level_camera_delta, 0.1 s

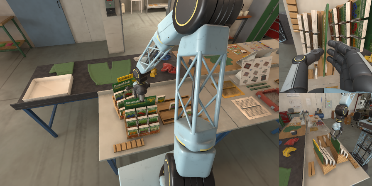R 4 725 632, -3 99 12, -20 -12 97, 10, tips 0 -18 175, 30 15 178, 0 15 178, -30 16 178. Base. Camera 1068, 0 73 68, 100 0 0

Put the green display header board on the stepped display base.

R500486500500500500501t500500499i500500500m500500500r500500500 B500500500
